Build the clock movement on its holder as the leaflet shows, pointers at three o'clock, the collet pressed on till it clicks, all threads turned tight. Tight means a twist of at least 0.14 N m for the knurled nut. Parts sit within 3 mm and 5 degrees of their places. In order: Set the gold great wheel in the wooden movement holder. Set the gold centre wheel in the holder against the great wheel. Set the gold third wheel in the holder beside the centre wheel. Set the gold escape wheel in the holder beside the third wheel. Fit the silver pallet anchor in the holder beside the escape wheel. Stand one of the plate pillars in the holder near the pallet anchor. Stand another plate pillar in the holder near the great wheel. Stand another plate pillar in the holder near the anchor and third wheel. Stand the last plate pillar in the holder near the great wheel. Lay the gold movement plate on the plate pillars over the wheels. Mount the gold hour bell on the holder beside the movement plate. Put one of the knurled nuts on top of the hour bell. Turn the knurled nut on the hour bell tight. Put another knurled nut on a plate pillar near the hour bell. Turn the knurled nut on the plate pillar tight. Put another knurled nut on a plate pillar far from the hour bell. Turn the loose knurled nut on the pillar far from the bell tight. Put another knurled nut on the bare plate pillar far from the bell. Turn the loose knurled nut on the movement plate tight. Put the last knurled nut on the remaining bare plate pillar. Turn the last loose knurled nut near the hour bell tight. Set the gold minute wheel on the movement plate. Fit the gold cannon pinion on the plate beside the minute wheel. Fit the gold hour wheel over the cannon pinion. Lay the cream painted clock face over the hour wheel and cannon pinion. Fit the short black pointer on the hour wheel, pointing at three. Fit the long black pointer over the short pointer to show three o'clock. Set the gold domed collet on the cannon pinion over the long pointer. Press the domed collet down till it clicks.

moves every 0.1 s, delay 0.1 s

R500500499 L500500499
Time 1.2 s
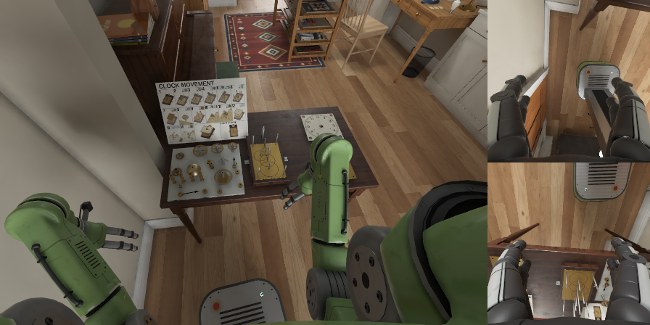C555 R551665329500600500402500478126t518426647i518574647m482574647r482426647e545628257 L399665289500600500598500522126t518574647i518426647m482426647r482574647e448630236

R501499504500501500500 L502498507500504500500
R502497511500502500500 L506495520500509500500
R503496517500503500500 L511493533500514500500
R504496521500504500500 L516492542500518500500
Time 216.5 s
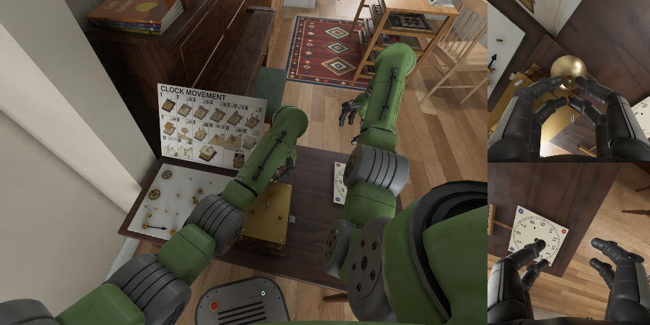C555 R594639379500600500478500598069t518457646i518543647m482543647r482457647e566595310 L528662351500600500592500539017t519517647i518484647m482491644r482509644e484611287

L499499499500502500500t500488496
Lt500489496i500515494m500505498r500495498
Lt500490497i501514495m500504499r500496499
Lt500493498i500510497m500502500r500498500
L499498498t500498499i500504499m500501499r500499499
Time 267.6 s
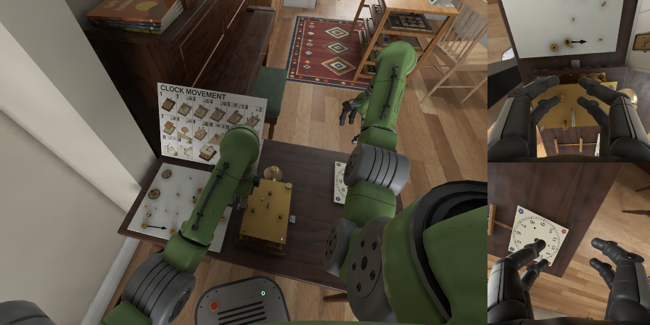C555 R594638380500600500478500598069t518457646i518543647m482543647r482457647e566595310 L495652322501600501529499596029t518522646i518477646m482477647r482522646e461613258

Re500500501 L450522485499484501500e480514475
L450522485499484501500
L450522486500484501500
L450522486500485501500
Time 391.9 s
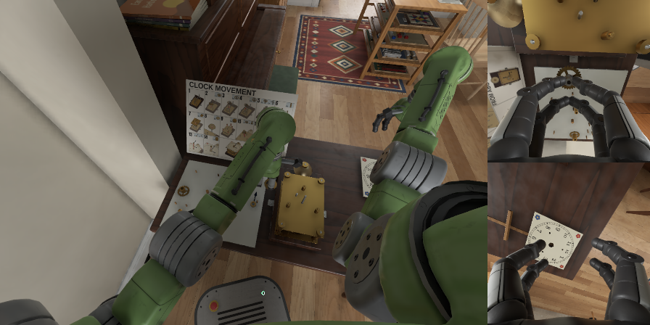C555 R620636370500600500478500598069t518457646i518543647m482543647r482457647e578590307 L519652337500600500480500402007t518511646i518489646m482496646r482506646e474599273

L534491484
L521497489500501499500
L508507495
L501510498
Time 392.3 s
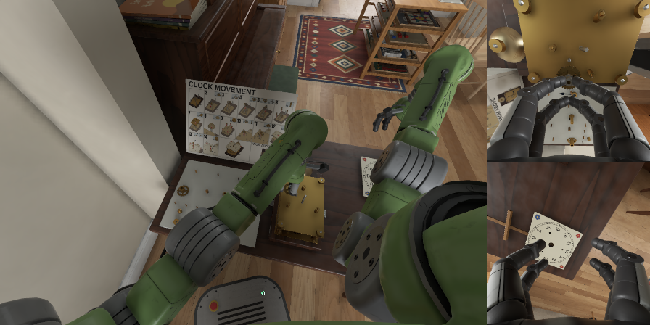C555 R620636370500600500478500598069t518457646i518543647m482543647r482457647e578590307 L532649331500600500479500402007t518511646i518489646m482496646r482506646e481595273

hold
hold
hold
L505499498
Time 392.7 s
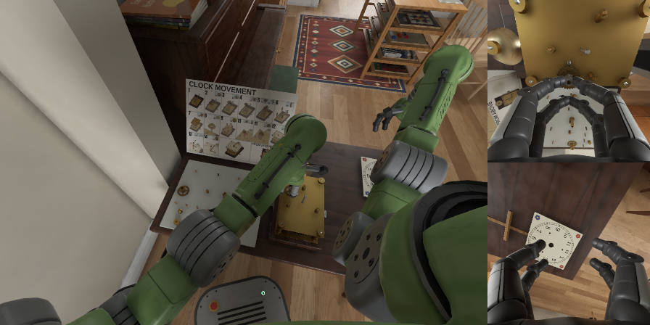C555 R620636370500600500478500598069t518457646i518543647m482543647r482457647e578590307 L532651331500600500479500402007t518511646i518489646m482496646r482506646e481597273

L510499496
L512499496
L511499496
L506500497
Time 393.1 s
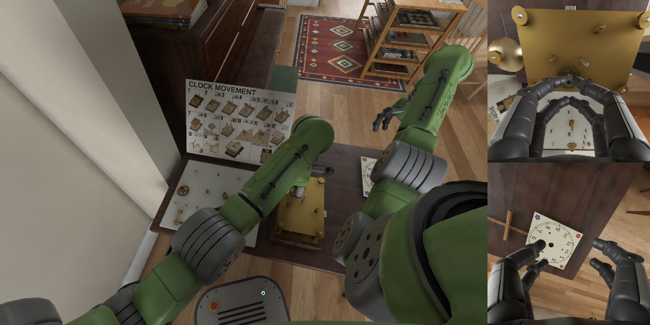C555 R620636370500600500478500598069t518457646i518543647m482543647r482457647e578590307 L536652330500600500479500402007t518511646i518489646m482496646r482506646e483596274

L501502498
L499502499
L499502499
L499502499
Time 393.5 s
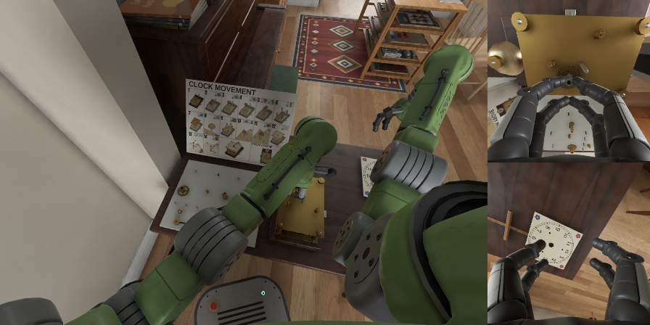C555 R620636370500600500478500598069t518457646i518543647m482543647r482457647e578590307 L538652330500600500479500402007t518511646i518489646m482496646r482506646e485596274

L499502499
L499502499
L499502498
L499501498
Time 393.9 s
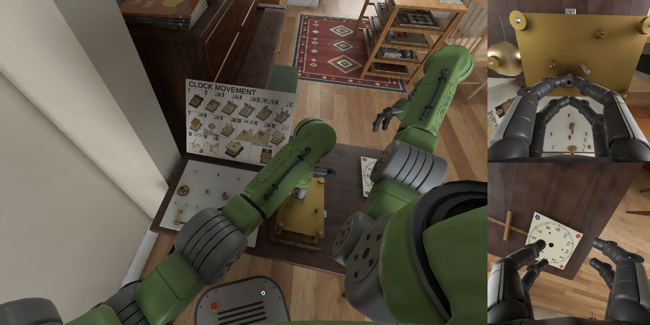C555 R620636370500600500478500598069t518457646i518543647m482543647r482457647e578590307 L537654330500600500479500402007t518511646i518489646m482496646r482506646e484596274

hold
hold
L499503499
L499507499
L499507499
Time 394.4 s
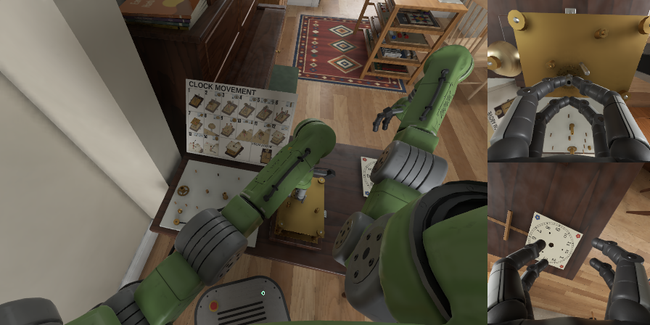C555 R620636370500600500478500598069t518457646i518543647m482543647r482457647e578590307 L538655330500600500479500402007t518511646i518489646m482496646r482506646e484597274

L499505499
L499503498
hold
hold
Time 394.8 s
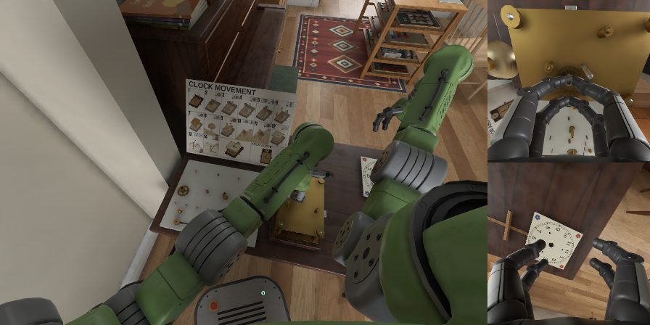C555 R620636370500600500478500598069t518457646i518543647m482543647r482457647e578590307 L537657330500600500479500402007t518511646i518489646m482496646r482506646e484598274

Le503508503
Le503508503
hold
hold
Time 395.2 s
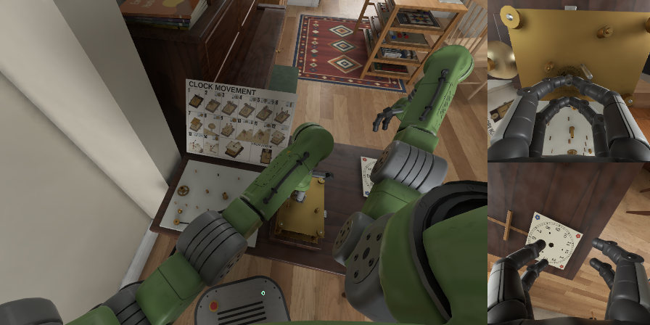C555 R620636370500600500478500598069t518457646i518543647m482543647r482457647e578590307 L538657330500600500479500402007t518511646i518489646m482496646r482506646e484600274

L499499499t500490496i500515494m500514493r500486494
Lt500497499i500505498m500505498r500495498
Lt500501500i500499500m500499500r500501500
L499497499t500501500i500499500m500499500
L499491499t500501500i500498500m500499500r500501500
L500485499t500502500i500498500m500498500r500502500
L500480499t500506500i500495500m500493500r500507500
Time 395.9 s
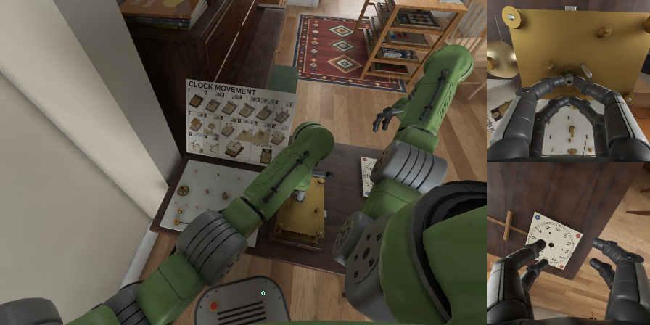C555 R620636370500600500478500598069t518457646i518543647m482543647r482457647e578590307 L537656330500600500479500402011t518513647i518486647m482494647r482508646e484599274

L497481499500501500500t500507500i500494500m500487500r500510500
L485490501500507500500t500504500r500509500
L472500504500513500500
L463507507500518500500r500503500
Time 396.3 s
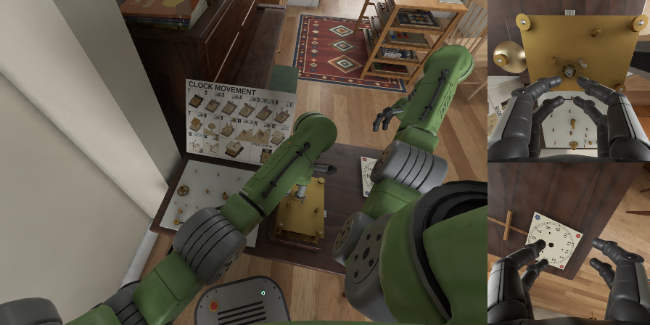C555 R620636370500600500478500598069t518457646i518543647m482543647r482457647e578590307 L535649331500600500474500403023t518520647i518481647m482483646r482517646e483596273

L458511508500521500500
L456513508500522501500
L457514508500522501500
L457515508500522500500
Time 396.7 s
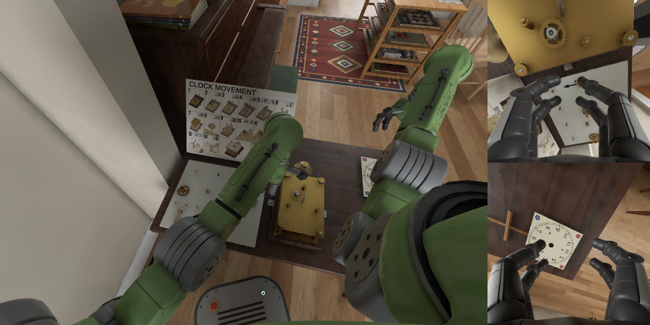C555 R620636370500600500478500598069t518457646i518543647m482543647r482457647e578590307 L518654334500600500447500415024t518520647i518480647m482480647r482520646e474602271

L457515508500522500500
L457514508500522501500
L457514507500522501500
L457515507500522501500
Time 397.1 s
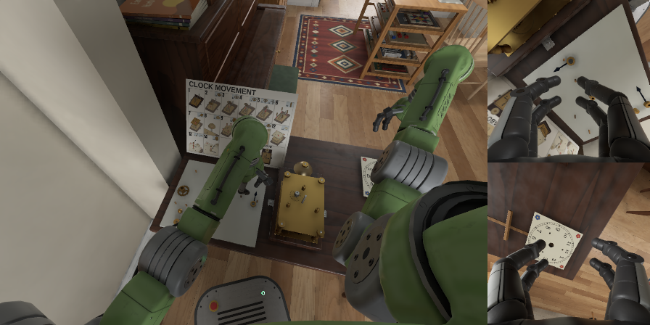C555 R620636370500600500478500598069t518457646i518543647m482543647r482457647e578590307 L500660338501600500422500437024t518520647i518480647m482480647r482520646e465609270

L459514506501522501500
L467511505501518500500
L475509503500513500500
L486509502500507501500
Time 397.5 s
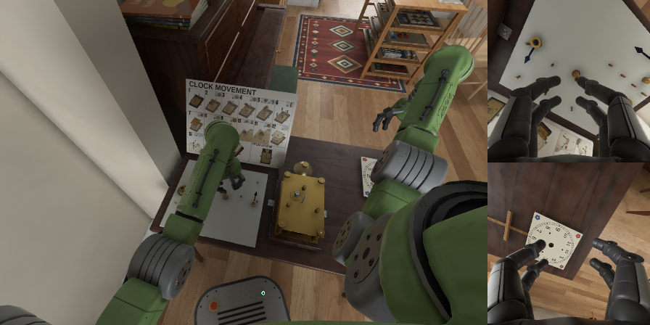C555 R620636370500600500478500598069t518457646i518543647m482543647r482457647e578590307 L483666341501600500407501464024t518520647i518480647m482480647r482520646e459615268

L496510500
L500506499
hold
Le500512501
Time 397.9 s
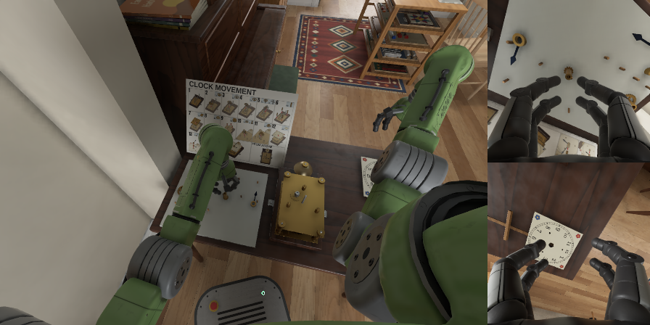C555 R620636370500600500478500598069t518457646i518543647m482543647r482457647e578590307 L480670342500600500405500470024t518520647i518480647m482480647r482520646e458617268

hold
Le500508501
hold
hold
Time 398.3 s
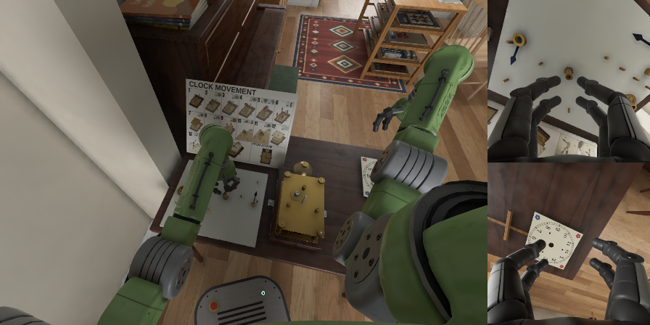C555 R620636370500600500478500598069t518457646i518543647m482543647r482457647e578590307 L480670342500600500405500469024t518520647i518480647m482480647r482520646e458619269

L499505498500496500500i500501500
L498511498500492500500
L498513498500494500500
L499512499
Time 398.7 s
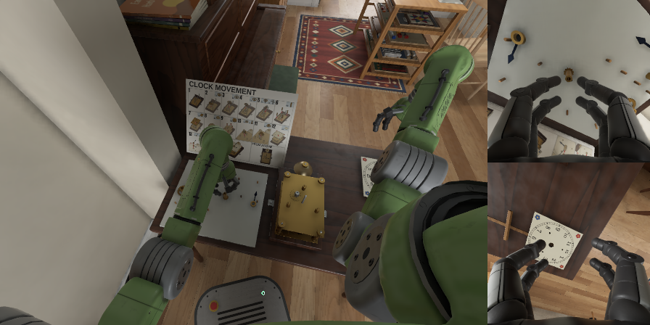C555 R620636370500600500478500598069t518457646i518543647m482543647r482457647e578590307 L480672342500600500407500464023t518520647i518480647m482480647r482520646e458620268

L499507499
hold
hold
hold
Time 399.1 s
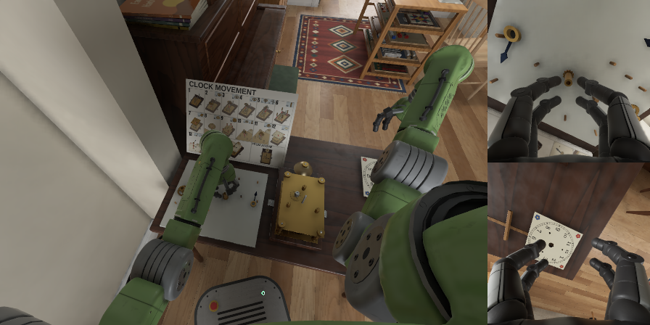C555 R620636370500600500478500598069t518457646i518543647m482543647r482457647e578590307 L480676342500600500407500462023t518520647i518481647m482480647r482520646e458621268

L500499499
hold
L500499499
L500499499
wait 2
Lt500495500i500505500m500505500r500496500
hold
Lt500495500i500505500m500505500r500496500
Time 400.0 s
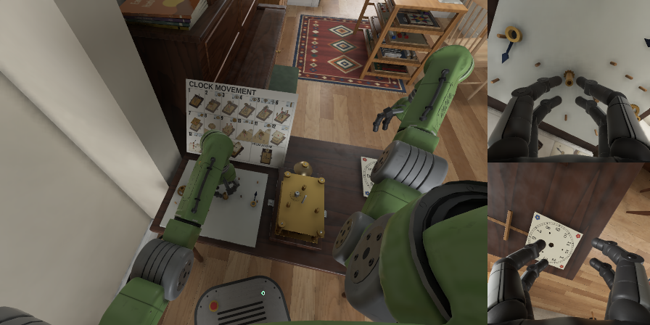C555 R620636370500600500478500598069t518457646i518543647m482543647r482457647e578590307 L480676342500600500407500462018t518517647i518483647m482482647r482518646e458621268

Lt500495500i500505500m500505500r500496500
Lt500495500i500505500m500505500r500496500
Lt500495500i500505500m500505500r500496500
Lt500500499i500500499m500505500r500495500
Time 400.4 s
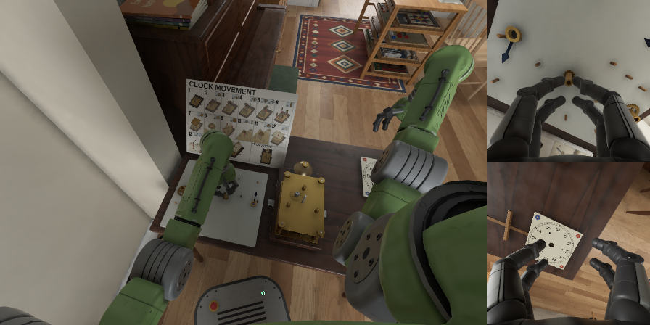C555 R620636370500600500478500598069t518457646i518543647m482543647r482457647e578590307 L480676342500600500407500462009t518512647i518487647m482488647r482513646e458621268

Lm500505500
Lt500500499m500505500r500495500
Li500501500m500504500r500495500
Li500500501r500495500
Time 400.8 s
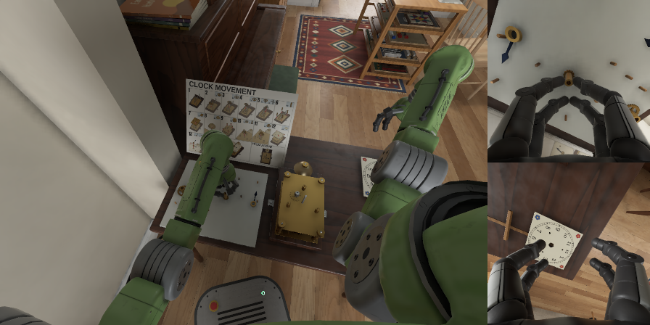C555 R620636370500600500478500598069t518457646i518543647m482543647r482457647e578590307 L480676342500600500407500462010t518513647i518487646m482494647r482509647e458621268

Lt500497499i500505498m500505497r500496498
Lt500492497i500513495m500513493r500489494
Lt500487494i500519491m500520489r500482490
L499495499t500487494r500482490
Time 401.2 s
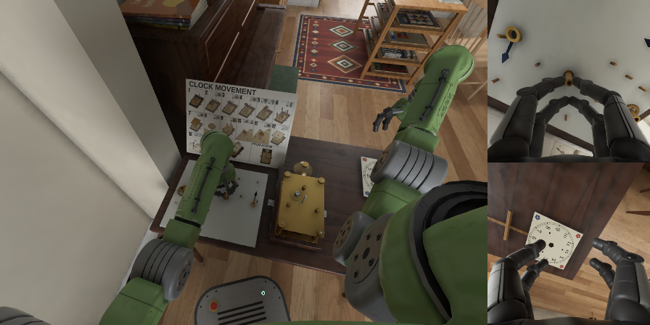C555 R620636370500600500478500598069t518457646i518543647m482543647r482457647e578590307 L480676342500600500407500462007t518511646i518489646m482495646r482507646e458621268

L499487499t500487494i500518492m500519490
L500480499
L500476499r500482491
L507477497500502500500
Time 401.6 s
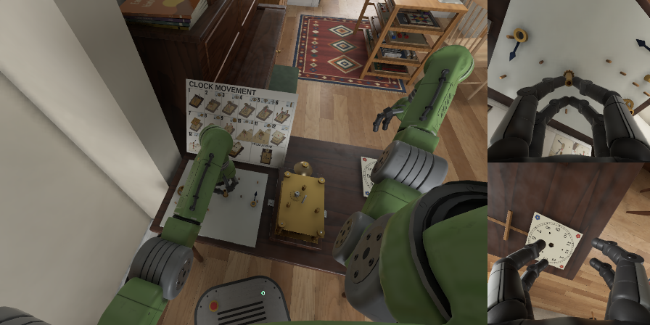C555 R620636370500600500478500598069t518457646i518543647m482543647r482457647e578590307 L480670342500600500407500462006t518511646i518489646m482496646r482506646e458619268

L522480495500506500500
L536481493500509500500
L544478492500511500500
L548476491500512499500
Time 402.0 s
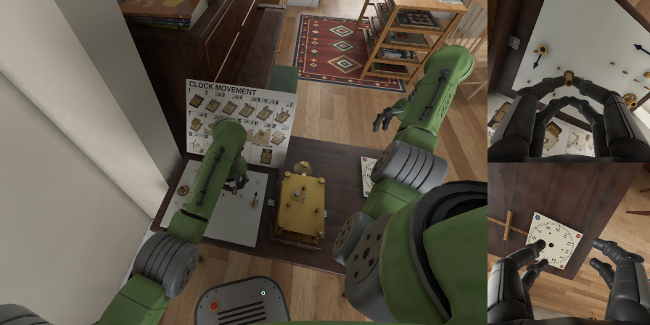C555 R620636370500600500478500598069t518457646i518543647m482543647r482457647e579590307 L491661340500600500404500472006t518511646i518489646m482496646r482506646e461614269

L549476490500513499500
L549476490499513500500
L548476490499513500500
L548477491500512499500
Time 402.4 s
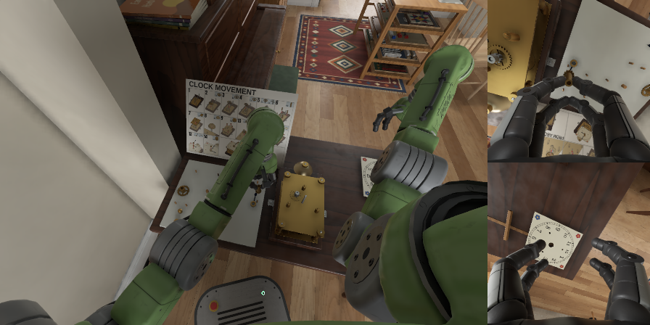C555 R620636370500600500478500598069t518457646i518543647m482543647r482457647e578590307 L513651336499600500400499490006t518511646i518489646m482496646r482506646e471607272

L549477490500512499500
L549476490500513499500
L548476490500514499500
L543479491501512499500
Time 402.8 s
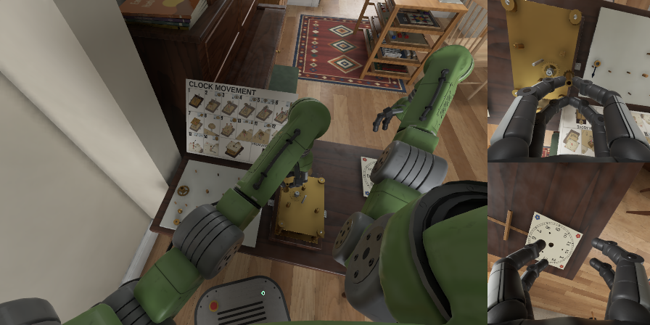C555 R620636370500600500478500598069t518457646i518543647m482543647r482457647e578590307 L534641333499600499400499510006t518511646i518489646m482496646r482506646e483598276

L535485492501509499500
L522495494500505499500
L509505497500502499500
L501509498
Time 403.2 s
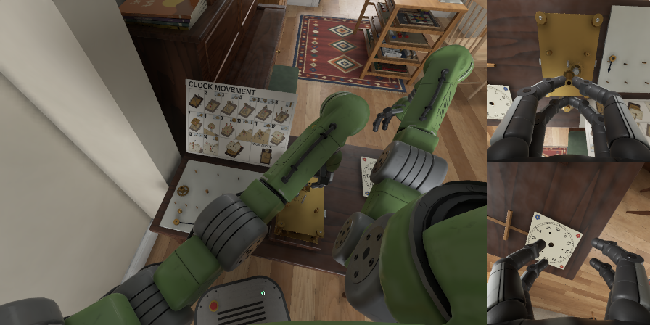C555 R620636370500600500478500598069t518457646i518543647m482543647r482457647e578590307 L547637330499600499402500521006t518511646i518489646m482496646r482506646e492591278

L498506498
hold
hold
hold
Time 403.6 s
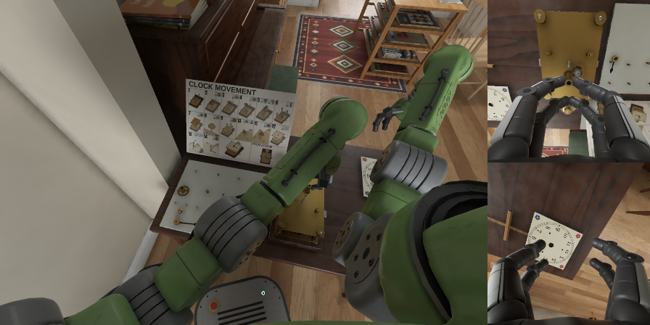C555 R620636370500600500478500598069t518457646i518543647m482543647r482457647e578590307 L548639330500600500402500521006t518511646i518489646m482496646r482506646e493593278

L498499493501500500500
L496499488502500500500
L497500490
L498500496
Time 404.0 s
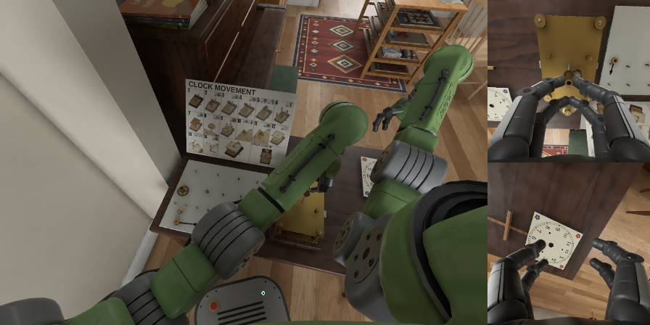C555 R620636370500600500478500598069t518457646i518543647m482543647r482457647e578590307 L547639327500600502402500521006t518511646i518489646m482496646r482506646e491594275

L499501499
L499502499
L499502499
L499502499
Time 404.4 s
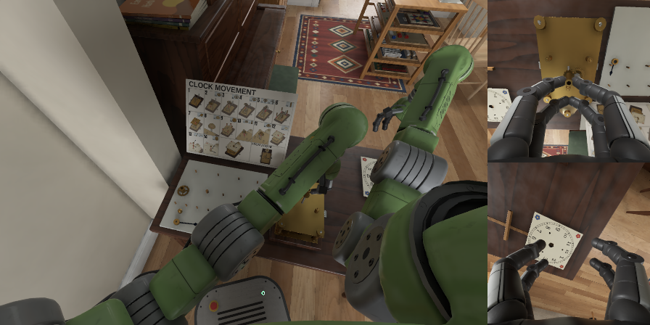C555 R620636370500600500478500598069t518457646i518543647m482543647r482457647e578590307 L547640327500600501402500521006t518511646i518489646m482496646r482506646e491595275

L499502499
L499502498
L499501498
hold
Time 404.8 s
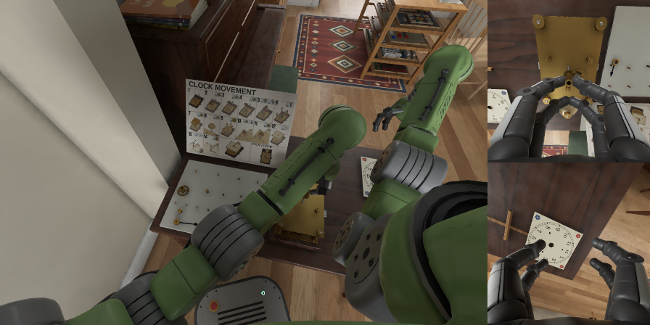C555 R620636370500600500478500598069t518457646i518543647m482543647r482457647e578590307 L547641327500600501402500521006t518511646i518489646m482496646r482506646e491595275

hold
L499502499
L499505499
L499509499
L499512499
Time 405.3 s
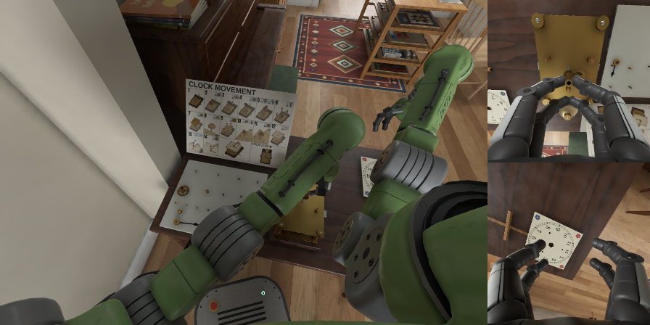C555 R620636370500600500478500598069t518457646i518543647m482543647r482457647e578590307 L547643327500600501402500521006t518511646i518489646m482496646r482506646e491596275

L499514498
L499514498
L499514498
L499513499
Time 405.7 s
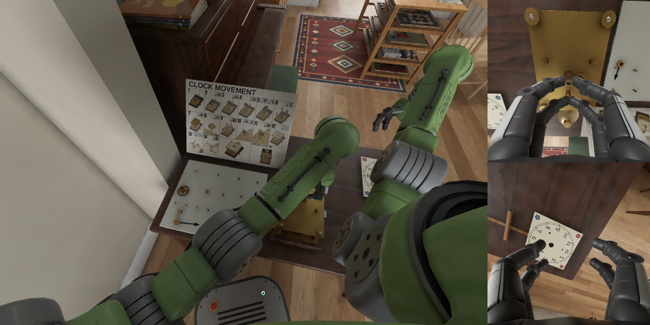C555 R620636370500600500478500598069t518457646i518543647m482543647r482457647e578590307 L547650327500600501402500521006t518511646i518489646m482496646r482506646e491600274

L499510499
L499505499
L499501499
L499500498
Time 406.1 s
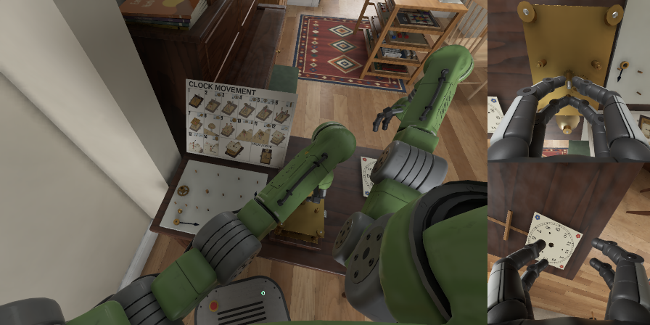C555 R620636370500600500478500598069t518457646i518543647m482543647r482457647e578590307 L547653327500600501402500521006t518511646i518489646m482496646r482506646e491602274

Lt500486494i500517493
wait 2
L499499499t500490495i500513494m500515492r500486493
Lt500497499i500505498m500505498r500495498
L499498499t500501500i500499500m500499500r500501500
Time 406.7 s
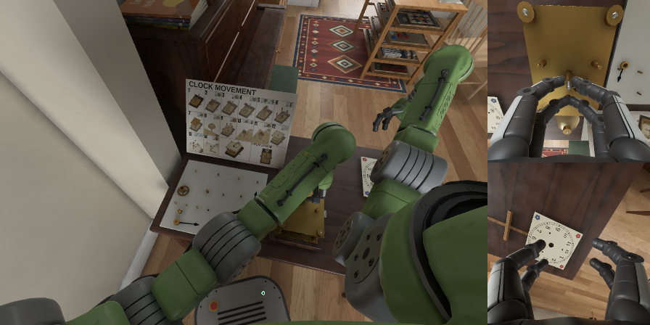C555 R620636370500600500478500598069t518457646i518543647m482543647r482457647e578590307 L547653327500600501402500521006t518510646i518488646m482496646r482506646e491602274

L499497499t500501500m500499500r500501500
L499487499t500502500i500499500m500498500r500501500
L499476499t500502500i500498500m500498500r500502500
L499470498t500506500i500495500m500493500r500507500
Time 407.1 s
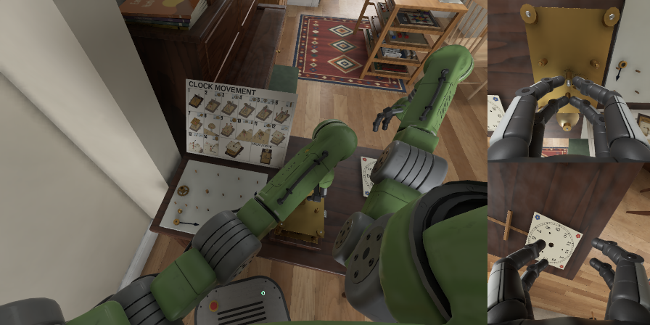C555 R620636370500600500478500598069t518457646i518543647m482543647r482457647e578590307 L547650327500600502402500521011t518513646i518486647m482493646r482509646e491601274

L497472499t500511500i500490500m500485500r500513500
L484486502499503500500t500508500i500492500m500486500r500512500
L468502505498506500500
L455511508499509500500i500499500
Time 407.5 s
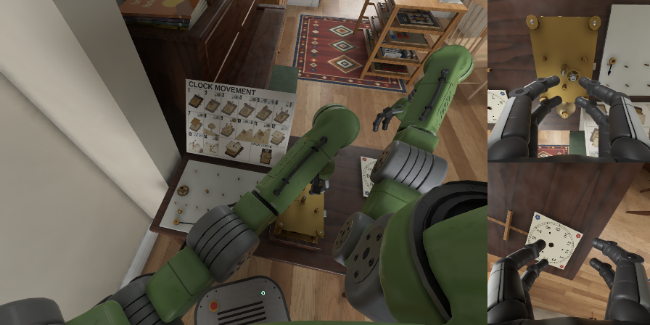C555 R620636370500600500478500598069t518457646i518543647m482543647r482457647e578590307 L542642328500600501403500524029t518522646i518478647m482480646r482520646e489596275

L449512510500510501500
L448514509500510501500
L449515509499510501500
L449515509499510501500
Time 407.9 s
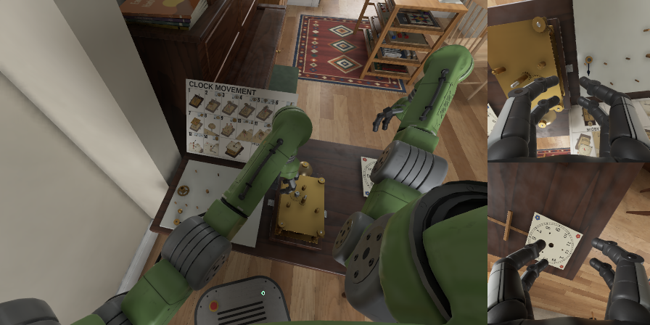C555 R620636370500600500478500598069t518457646i518543647m482543647r482457647e578590307 L521647333501600500407500538030t518523646i518477647m482477646r482522646e478603272

L449515509500510501500
L448515509500510500500
L448515509500510500500
L448515509500509501500
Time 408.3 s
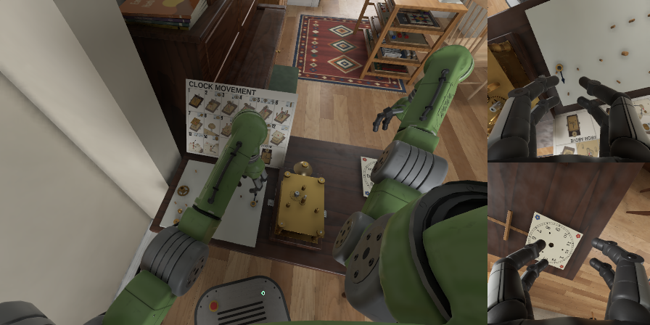C555 R620636370500600500478500598069t518457646i518543647m482543647r482457647e578590307 L499654337501600500414501552030t518523646i518477647m482477646r482522646e466610270

L448515509501509501500
L448515509501510501500
L449514509500510501500
L449515508500510501500
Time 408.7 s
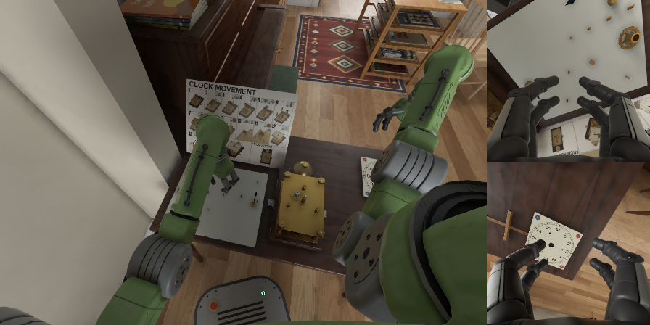C555 R620636370500600500478500598069t518457646i518543647m482543647r482457647e578590307 L477661341501600500423501564030t518523646i518477647m482477646r482522646e458616269

L449515508501510501500
L448515509501510500500
L450513509500509500500
L458511507500508501500
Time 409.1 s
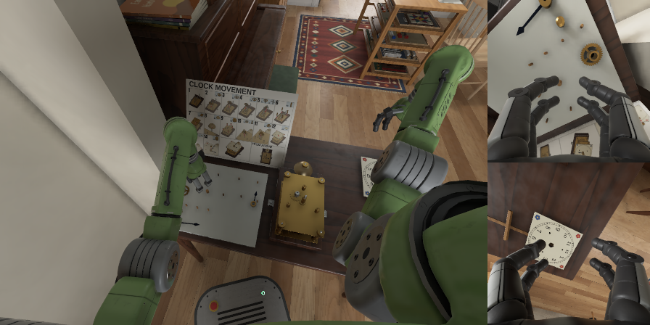C555 R620636370500600500478500598069t518457646i518543647m482543647r482457647e578590307 L455668346501600500433501574030t518523646i518477647m482477646r482522646e451621270

L468509505501506501500
L483509502501503501500
L495509500
L500507498
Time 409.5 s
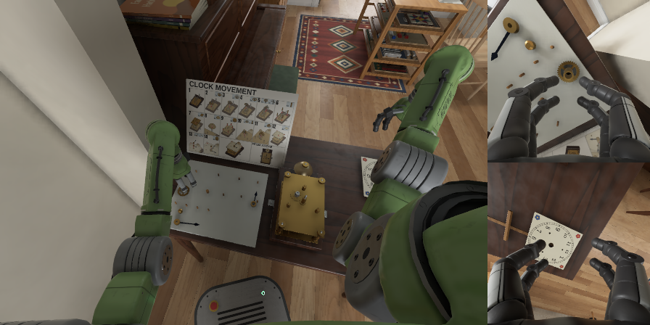C555 R620636370500600500478500598069t518457646i518543647m482543647r482457647e579590307 L444672347500600499439501579030t518523646i518477647m482477646r482522646e447624272

hold
hold
hold
L500505498500506500500
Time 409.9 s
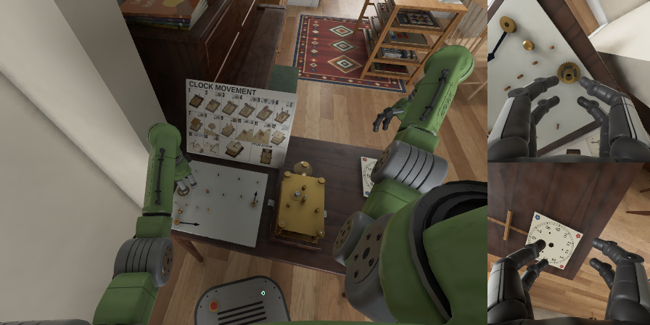C555 R620636370500600500478500598069t518457646i518543647m482543647r482457647e579590307 L444673347500600500439500579030t518523646i518477647m482477646r482522646e446625271

L501510498500511500500
L500512498501508500500
L499511498
L499507498
